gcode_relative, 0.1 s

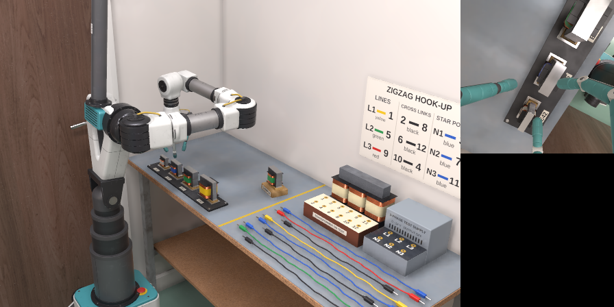R 349 88 908, 4 1 -100, -100 0 -4, 65, tips 0 -39 200, 34 19 200, -34 20 199. Base. Camera -623 -1727 1837, 51 75 -42, 82 -57 0

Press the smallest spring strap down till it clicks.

G91 G1 X-3.5 Y14.2 Z-2.4 A-0.3 B1.0 C0.2 S55.8
M100 (thumb) 0.0 1.8 0.0
M100 (index) -2.4 -0.2 0.0
M100 (middle) 2.2 -2.2 0.1
